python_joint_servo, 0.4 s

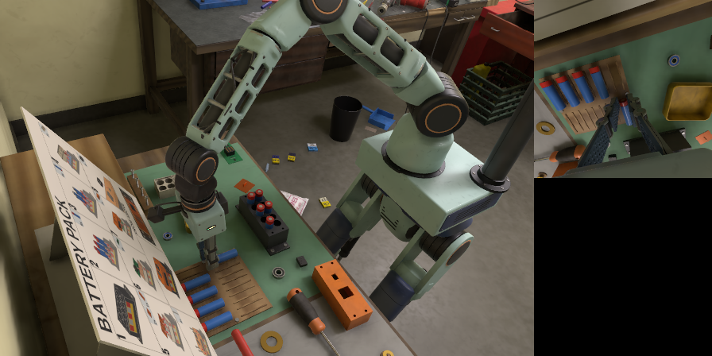R joints 30 52 36 93 -35 55 -160, 532 -48 36, -12 1 -99, -1 -100 -1, 19. Torso joints 372. Base. Camera 790 469 795, -44 -60 -67, -85 51 11
arm.servo_j([0.532, 0.905, 0.633, 1.624, -0.608, 0.953, -2.791])
arm.gripper.move(0.019)
torso.move(0.372)
base.move(0.000, 0.000, 0.000)

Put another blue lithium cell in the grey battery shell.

arm.servo_j([0.529, 0.912, 0.627, 1.627, -0.615, 0.940, -2.787])
